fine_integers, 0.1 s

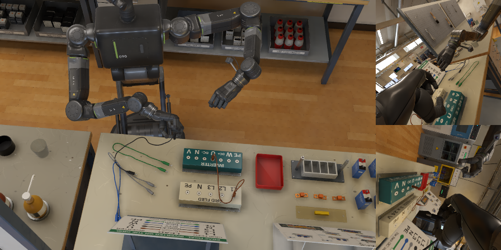R 482 169 219, 88 24 -42, -24 97 7, 1, tips 17 35 106, 19 56 107, 7 45 63, -10 43 56, -22 42 51. L 358 351 251, 24 -35 -90, -52 74 -43, 10, tips 17 -29 106, 17 -65 108, 6 -43 74, -10 -40 66, -21 -39 60. Base. Camera 1349 124 1716, -53 6 -85, 9 100 1
48190,16918,21863,-1963,19975,2240,75,1749,3494,10608,1901,5614,10733,677,4523,6261,-1037,4334,5600,-2186,4173,5100,35755,35094,25123,-8872,28102,-6295,1047,1717,-2884,10639,1746,-6541,10794,628,-4320,7396,-985,-3984,6588,-2149,-3893,5953,0,0,0

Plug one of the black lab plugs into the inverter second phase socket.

49397,20513,17609,-1975,19949,2265,0,1961,5257,9587,2211,4058,9712,680,4447,6327,-1059,4363,5589,-2131,4129,5141,35745,35113,25119,-8877,28112,-6304,1085,1716,-2890,10638,1790,-6517,10759,626,-4330,7417,-989,-3980,6580,-2110,-3943,5920,-3,2,1
